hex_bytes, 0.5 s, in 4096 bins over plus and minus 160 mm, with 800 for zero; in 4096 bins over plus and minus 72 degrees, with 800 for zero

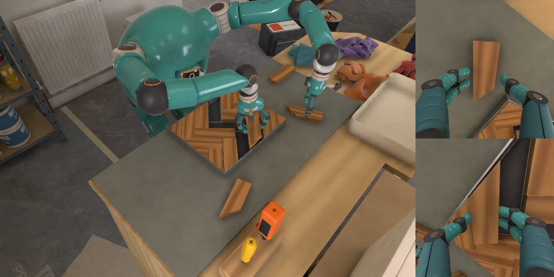R 177 782 738, 23 97 0, -97 23 -1, 44, tips 0 -31 145, 12 31 147, -12 30 147. L 401 778 842, 0 100 0, -30 0 -95, 52, tips 0 35 146, 12 -34 147, -12 -34 147. Base. Camera 841, 1 76 66, 100 -1 0

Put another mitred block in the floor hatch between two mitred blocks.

7F28138937FE8037FBC428008008008008008008008008007F58088FC800800800962800800800800800800800800800800800800
